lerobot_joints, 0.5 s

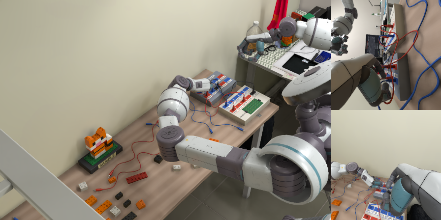R joints 81 91 -48 115 107 -46 30, 636 -399 272, 0 58 -82, 100 1 0, 6, tips 24 39 134, 26 78 135, 9 54 92. L joints 103 12 -89 68 -45 37 52, 821 -284 76, 51 -61 -61, 70 70 -12, 6, tips 24 -39 134, 26 -77 136, 8 -54 93. Torso joints 422. Camera -244 1157 1560, 50 -54 -68, -74 -67 -1
{"right_j1.pos": 81.3, "right_j2.pos": 91.2, "right_j3.pos": -48.4, "right_j4.pos": 114.7, "right_j5.pos": 107.1, "right_j6.pos": -46.1, "right_j7.pos": 29.8, "right_grip.pos": 5, "right_thumb_x.pos": 24.5, "right_thumb_y.pos": 39.5, "right_thumb_z.pos": 133.6, "right_index_x.pos": 26.5, "right_index_y.pos": 77.5, "right_index_z.pos": 135.2, "right_middle_x.pos": 8.9, "right_middle_y.pos": 54.4, "right_middle_z.pos": 92.3, "left_j1.pos": 103.2, "left_j2.pos": 11.7, "left_j3.pos": -88.8, "left_j4.pos": 68.1, "left_j5.pos": -44.8, "left_j6.pos": 36.8, "left_j7.pos": 52.3, "left_grip.pos": 5, "left_thumb_x.pos": 24.2, "left_thumb_y.pos": -39.0, "left_thumb_z.pos": 133.8, "left_index_x.pos": 26.4, "left_index_y.pos": -77.3, "left_index_z.pos": 135.6, "left_middle_x.pos": 8.2, "left_middle_y.pos": -54.3, "left_middle_z.pos": 93.1, "t1.pos": 421.9}

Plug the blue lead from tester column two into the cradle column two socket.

{"right_j1.pos": 81.3, "right_j2.pos": 91.1, "right_j3.pos": -48.4, "right_j4.pos": 114.7, "right_j5.pos": 107.0, "right_j6.pos": -46.1, "right_j7.pos": 30.0, "right_grip.pos": 5, "right_thumb_x.pos": 24.4, "right_thumb_y.pos": 39.6, "right_thumb_z.pos": 133.6, "right_index_x.pos": 25.8, "right_index_y.pos": 76.9, "right_index_z.pos": 135.3, "right_middle_x.pos": 8.9, "right_middle_y.pos": 54.4, "right_middle_z.pos": 92.5, "left_j1.pos": 106.6, "left_j2.pos": 18.7, "left_j3.pos": -89.4, "left_j4.pos": 78.8, "left_j5.pos": -44.5, "left_j6.pos": 33.8, "left_j7.pos": 58.4, "left_grip.pos": 5, "left_thumb_x.pos": 24.6, "left_thumb_y.pos": -38.1, "left_thumb_z.pos": 133.8, "left_index_x.pos": 26.3, "left_index_y.pos": -77.0, "left_index_z.pos": 135.6, "left_middle_x.pos": 8.0, "left_middle_y.pos": -54.6, "left_middle_z.pos": 93.0, "t1.pos": 421.9}
